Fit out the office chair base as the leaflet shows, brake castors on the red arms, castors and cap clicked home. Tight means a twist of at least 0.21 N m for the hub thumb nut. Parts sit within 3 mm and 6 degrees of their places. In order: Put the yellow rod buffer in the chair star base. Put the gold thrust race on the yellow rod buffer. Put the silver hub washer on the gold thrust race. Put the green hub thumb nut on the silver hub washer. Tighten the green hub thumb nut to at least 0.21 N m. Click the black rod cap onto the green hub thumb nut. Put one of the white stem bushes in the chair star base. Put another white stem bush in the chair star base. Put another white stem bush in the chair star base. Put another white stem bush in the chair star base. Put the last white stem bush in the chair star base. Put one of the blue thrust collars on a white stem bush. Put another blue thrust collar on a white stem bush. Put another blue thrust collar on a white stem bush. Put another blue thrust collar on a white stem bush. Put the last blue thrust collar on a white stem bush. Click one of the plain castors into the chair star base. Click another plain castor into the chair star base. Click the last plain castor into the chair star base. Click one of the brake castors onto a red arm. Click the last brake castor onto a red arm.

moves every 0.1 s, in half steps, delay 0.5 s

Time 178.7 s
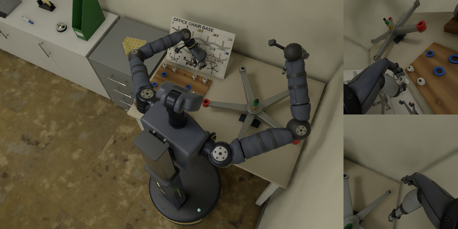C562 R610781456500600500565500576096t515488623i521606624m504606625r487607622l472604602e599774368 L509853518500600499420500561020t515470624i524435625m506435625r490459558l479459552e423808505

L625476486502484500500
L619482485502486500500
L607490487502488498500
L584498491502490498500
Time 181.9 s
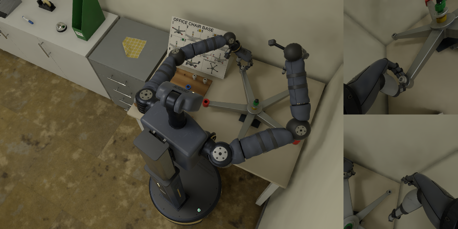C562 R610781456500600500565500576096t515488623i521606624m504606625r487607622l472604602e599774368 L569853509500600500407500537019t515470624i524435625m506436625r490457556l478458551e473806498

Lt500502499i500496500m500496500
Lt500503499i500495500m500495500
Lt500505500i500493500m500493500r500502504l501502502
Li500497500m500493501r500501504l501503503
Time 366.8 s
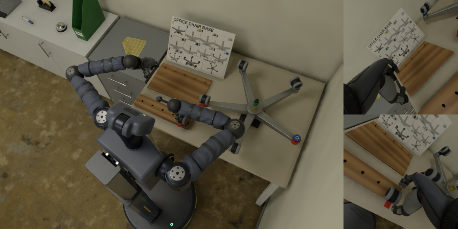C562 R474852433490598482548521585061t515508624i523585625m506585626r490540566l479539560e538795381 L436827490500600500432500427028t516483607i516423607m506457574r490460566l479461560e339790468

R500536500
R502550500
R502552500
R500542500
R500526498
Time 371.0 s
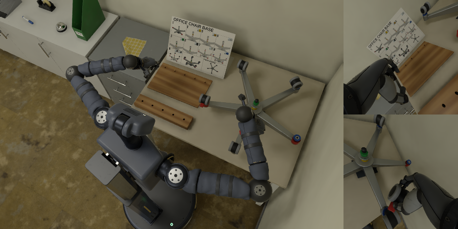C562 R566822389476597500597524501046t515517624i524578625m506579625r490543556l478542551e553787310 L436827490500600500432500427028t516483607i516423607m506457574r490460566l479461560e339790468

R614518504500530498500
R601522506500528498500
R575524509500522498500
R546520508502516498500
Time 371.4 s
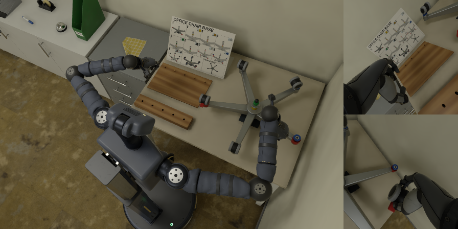C562 R593823385476597505594524477046t515517624i524578625m506579625r490543556l478542551e554786313 L436827490500600500432500427028t516483607i516423607m506457574r490460566l479461560e339790468

R521512506
R507506505500502498500
hold
hold
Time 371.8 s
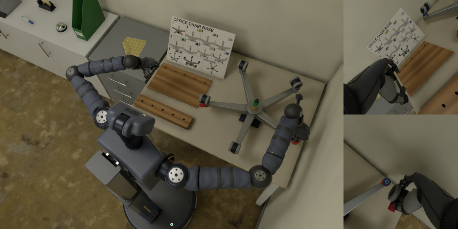C562 R614828385477597510588525458046t515517624i524578625m506579625r490543556l478542551e556786326 L436827490500600500432500427028t516483607i516423607m506457574r490460566l479461560e339790468

hold
hold
hold
hold
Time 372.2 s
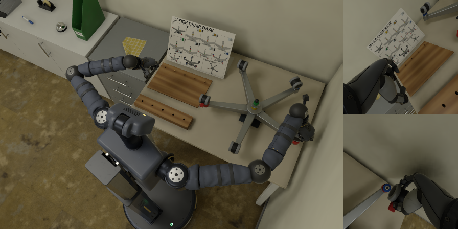C562 R618830386478597511586524455046t515517624i524578625m506579625r490543556l478542551e556787329 L436827490500600500432500427028t516483607i516423607m506457574r490460566l479461560e339790468

hold
R503500508
R507506517498500500500
R511512526496500503500
R514516530
R510518523498502500500
R504518509
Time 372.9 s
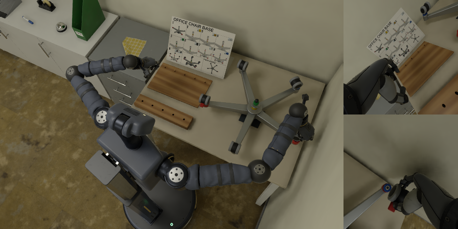C562 R618830386479597511586524455046t515517624i524578625m506579625r490543556l478542551e556787330 L436827490500600500432500427028t516483607i516423607m506457574r490460566l479461560e339790468

R502514500
R500508500
R500504500t506547481i497473493
hold
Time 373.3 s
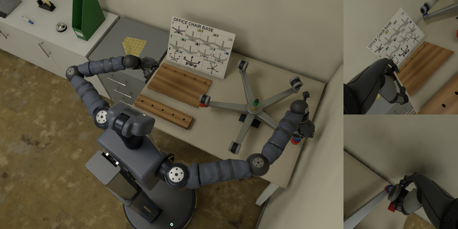C562 R620832392477597509586524455046t515517624i524578625m506579625r490543556l478542551e555788339 L436827490500600500432500427028t516483607i516423607m506457574r490460566l479461560e339790468

hold
hold
R500508500
R500518500
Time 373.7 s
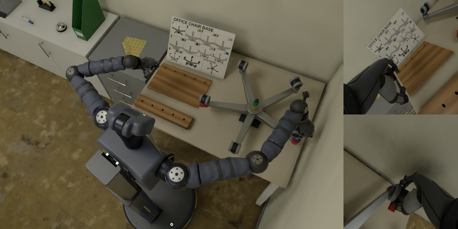C562 R620835392478597509586524454046t515517624i524578625m506579625r490543556l478542551e555789340 L436827490500600500432500427028t516483607i516423607m506457574r490460566l479461560e339790468

R500526500
R500526500
R500522500
R498520500
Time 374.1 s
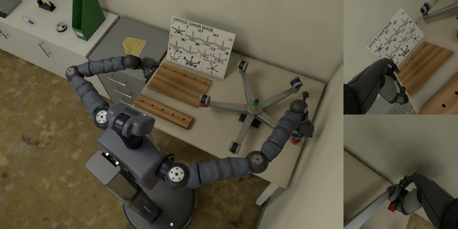C562 R620836392478597509586524454046t515517624i524578625m506579625r490543556l478542551e555789339 L436827490500600500432500427028t516483607i516423607m506457574r490460566l479461560e339790468

R498522502
R498530502
R498536502498498502500
R499538504
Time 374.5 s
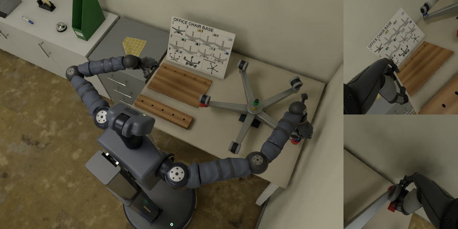C562 R621841392478597509586524454046t515517624i524578625m506579625r490543556l478542551e555791339 L436827490500600500432500427028t516483607i516423607m506457574r490460566l479461560e339790468

hold
R499538504
hold
hold
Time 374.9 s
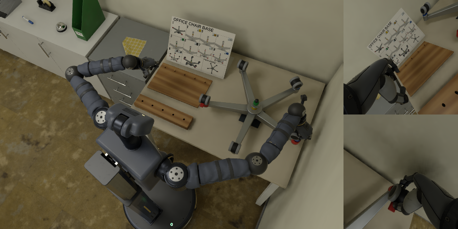C562 R621842392479597509586523454046t515517624i524578625m506579625r490543556l478542551e555792339 L435827490500600500431500427028t516483607i516423607m506457574r490460566l479461560e339790468

R499526504
R499514504
R499500504
R497490505
R497490505
R497490505
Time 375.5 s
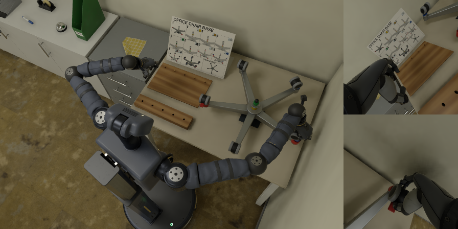C562 R621842392479597510586523455046t515516624i524577625m506579625r490543556l478542551e555792339 L435827489500600500432500427028t516483607i516423607m506457574r490460566l479461560e339790468

hold
hold
Rt502526494i499486498m500486496
Rt500499500i500499500m500499500
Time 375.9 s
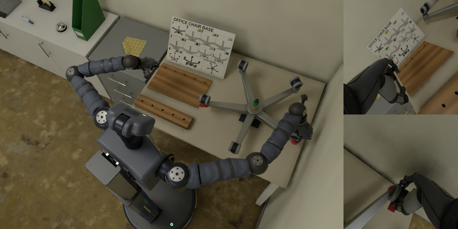C562 R621841392477597508586524454046t515517624i524578625m506579626r490543556l478542551e555791339 L436827490500600500432500427028t516483607i516423607m506457574r490460566l479461560e339790468

Rt500498500i500501500m500502500
Rt500497500i500502500m500503500
Rt500497500i500503500m500503500
Rt500491500i500507500m500506500r500499502l500499501
Rt500488500i499513499m500513499r500497503l501497503
Rt500491500r500498506l500498504
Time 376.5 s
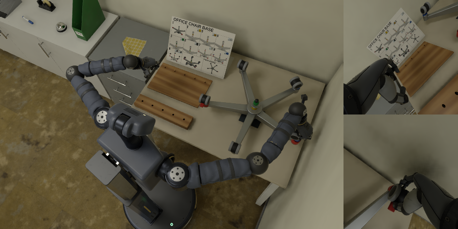C562 R621841392477597508586524454049t515516624i524579626m506580626r490543556l478542551e555791339 L436827490500600500432500427028t516483607i516423607m506457574r490460566l479461560e339790468

Rt500496500i500503500m500504499r500499504l501498506
Ri500497500m500496500r500500503
Rr500500502l501500504
Rr500500502l500500502
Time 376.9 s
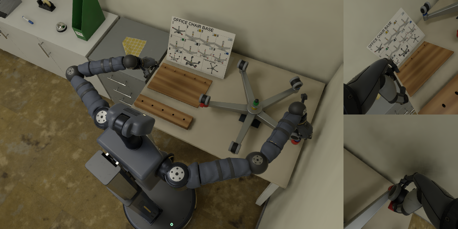C562 R620840393477597509586524455061t515510624i524585626m506586626r490542557l478542551e555791339 L436827490500600500432500427028t516483607i516423607m506457574r490460566l479461560e339790468

Rt500501500i500499500r500500502l500500502
Rr500500502
R500494500r500500502
R500484500r500500502
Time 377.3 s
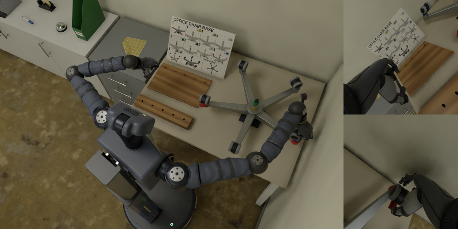C562 R620840393477597509586524455073t515503624i524591625m506592625r490541562l479539557e555791339 L436827490500600500432500427028t516483607i516423607m506457574r490460566l479461560e339790468

R500466500
R500446500
R500426500
R500416500
R500414498
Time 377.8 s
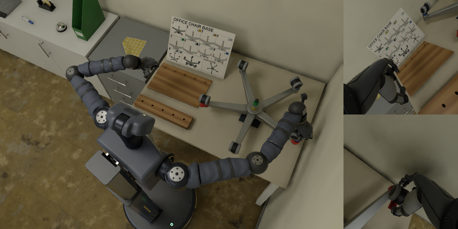C562 R620839393477597508586524455071t515504624i524590625m506590625r490540565l478539560e555790339 L436827490500600500432500427028t516483607i516423607m506457574r490460566l479461560e339790468

R498420500
R498436500
R500458500
R502478498
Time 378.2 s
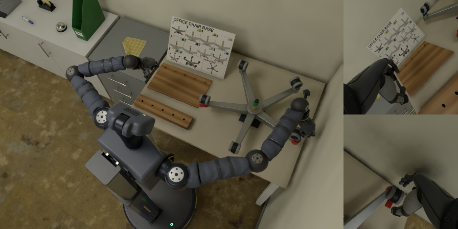C562 R620827393477597509586524455070t515504624i524590625m506590625r490540566l478539560e554784342 L436827490500600500432500427028t516483607i516423607m506457574r490460566l479461560e339790468

R500492500
hold
hold
hold
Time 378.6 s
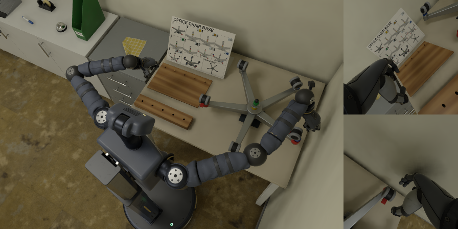C562 R620811393478597509586524455070t515504624i524590625m506590625r490540566l478539560e552777346 L436827490500600500432500427028t516483607i516423607m506457574r490460566l479461560e339790468

hold
hold
R502500500
hold
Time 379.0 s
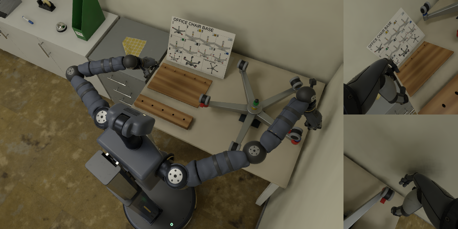C562 R620810393477597508586524455070t515504624i524590625m506590625r490540566l478539560e552777346 L436827490500600500432500427028t516483607i516423607m506457574r490460566l479461560e339790468

hold
hold
hold
hold
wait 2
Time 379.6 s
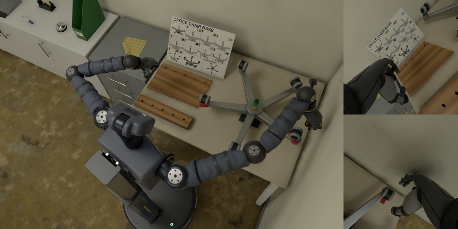C562 R620810392477597508586524455070t515504624i524590625m506590625r490540566l478539560e552777346 L436827490500600500432500427028t516483607i516423607m506457574r490460566l479461560e339790468

hold
hold
hold
hold
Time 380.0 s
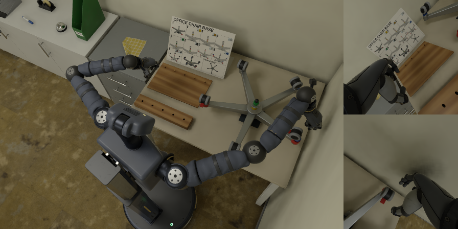C562 R620810393477597508586524455070t515504624i524590625m506590625r490540566l478539560e552777346 L436827490500600500432500427028t516483607i516423607m506457574r490460566l479461560e339790468

hold
hold
hold
hold
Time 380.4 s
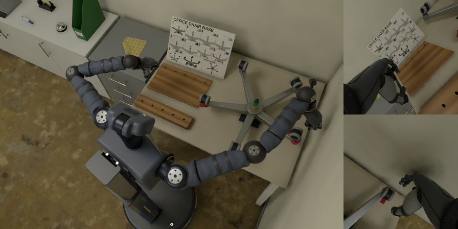C562 R620810393477597508586524455070t515504624i524590625m506590625r490540566l478539560e552777346 L436827490500600500432500427028t516483607i516423607m506457574r490460566l479461560e339790468

done
